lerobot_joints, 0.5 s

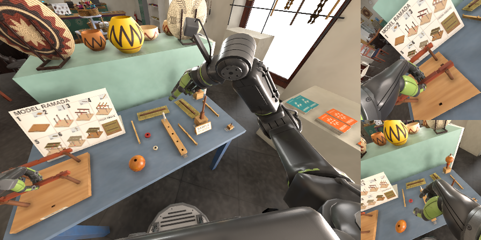R joints 68 29 -38 124 59 -101 103, 443 -33 1172, 4 68 -73, 95 -25 -18, 19, tips 15 23 124, 15 71 125, 6 43 74, -10 40 66, -22 39 60. L joints 87 114 -110 118 -121 35 -144, 306 526 904, 1 -2 -100, -96 -29 0, 5, tips 15 -36 124, 23 -56 125, 6 -55 125, -10 -43 56, -21 -40 53. Torso joints 450. Base. Head -8 48. Camera 100 -9 1418, 66 -10 -74, -14 -99 0
{"right_j1.pos": 68.2, "right_j2.pos": 28.7, "right_j3.pos": -37.8, "right_j4.pos": 124.5, "right_j5.pos": 59.3, "right_j6.pos": -101.1, "right_j7.pos": 103.4, "right_grip.pos": 19, "right_thumb_x.pos": 14.7, "right_thumb_y.pos": 23.2, "right_thumb_z.pos": 124.5, "right_index_x.pos": 14.9, "right_index_y.pos": 70.6, "right_index_z.pos": 125.5, "right_middle_x.pos": 5.9, "right_middle_y.pos": 43.0, "right_middle_z.pos": 74.0, "right_ring_x.pos": -9.5, "right_ring_y.pos": 40.4, "right_ring_z.pos": 65.9, "right_little_x.pos": -21.5, "right_little_y.pos": 39.1, "right_little_z.pos": 59.5, "left_j1.pos": 86.5, "left_j2.pos": 114.4, "left_j3.pos": -110.0, "left_j4.pos": 117.8, "left_j5.pos": -121.4, "left_j6.pos": 35.3, "left_j7.pos": -143.9, "left_grip.pos": 5, "left_thumb_x.pos": 14.8, "left_thumb_y.pos": -35.9, "left_thumb_z.pos": 124.3, "left_index_x.pos": 23.0, "left_index_y.pos": -56.5, "left_index_z.pos": 125.3, "left_middle_x.pos": 5.7, "left_middle_y.pos": -55.4, "left_middle_z.pos": 124.9, "left_ring_x.pos": -9.9, "left_ring_y.pos": -43.4, "left_ring_z.pos": 56.2, "left_little_x.pos": -20.9, "left_little_y.pos": -40.0, "left_little_z.pos": 53.0, "t1.pos": 449.8, "forward.pos": 0.0, "left.pos": 0.0, "turn_left.pos": 0.0, "pan.pos": -8.1, "tilt.pos": 47.7}

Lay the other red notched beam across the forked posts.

{"right_j1.pos": 68.1, "right_j2.pos": 28.7, "right_j3.pos": -37.8, "right_j4.pos": 124.5, "right_j5.pos": 59.3, "right_j6.pos": -101.1, "right_j7.pos": 103.4, "right_grip.pos": 19, "right_thumb_x.pos": 14.8, "right_thumb_y.pos": 23.5, "right_thumb_z.pos": 124.2, "right_index_x.pos": 14.7, "right_index_y.pos": 70.8, "right_index_z.pos": 125.4, "right_middle_x.pos": 5.7, "right_middle_y.pos": 43.3, "right_middle_z.pos": 74.4, "right_ring_x.pos": -9.5, "right_ring_y.pos": 40.5, "right_ring_z.pos": 65.9, "right_little_x.pos": -21.3, "right_little_y.pos": 39.0, "right_little_z.pos": 59.1, "left_j1.pos": 87.2, "left_j2.pos": 114.2, "left_j3.pos": -111.1, "left_j4.pos": 117.4, "left_j5.pos": -121.8, "left_j6.pos": 35.1, "left_j7.pos": -143.8, "left_grip.pos": 0, "left_thumb_x.pos": 14.2, "left_thumb_y.pos": -50.8, "left_thumb_z.pos": 118.3, "left_index_x.pos": 22.5, "left_index_y.pos": -49.0, "left_index_z.pos": 122.4, "left_middle_x.pos": 5.3, "left_middle_y.pos": -47.0, "left_middle_z.pos": 120.7, "left_ring_x.pos": -10.0, "left_ring_y.pos": -43.5, "left_ring_z.pos": 55.8, "left_little_x.pos": -20.3, "left_little_y.pos": -39.9, "left_little_z.pos": 53.4, "t1.pos": 450.1, "forward.pos": -0.1, "left.pos": 0.0, "turn_left.pos": 0.0, "pan.pos": -8.0, "tilt.pos": 47.7}
